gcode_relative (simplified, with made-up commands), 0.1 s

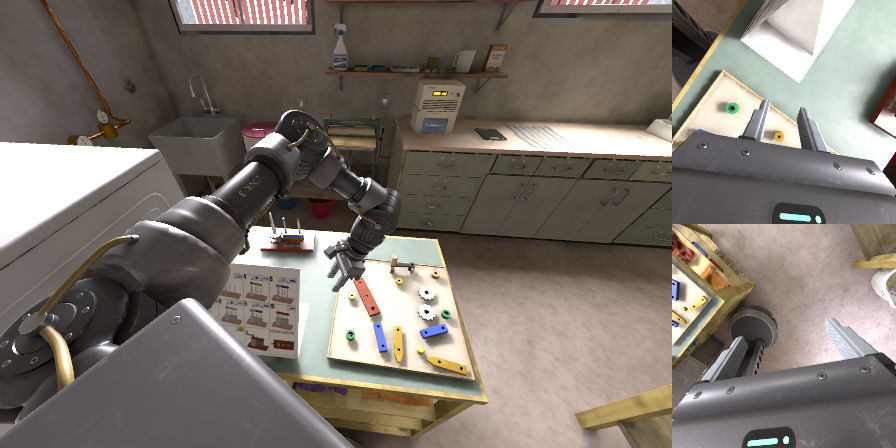R 450 -468 1203, 0 0 -100, 0 -100 0, 110. L 449 287 959, -35 28 -90, 62 78 0, 39. Base. Head 35 41. Camera 119 49 1547, 61 43 -66, 57 -82 0

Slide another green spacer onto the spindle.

T1 G91 G1 X0.1 Y-0.3 Z-0.2
T2 G91 G1 X-7.8 Y-19.0 Z-9.4 A0.2 B0.3 C0.0 S39.3
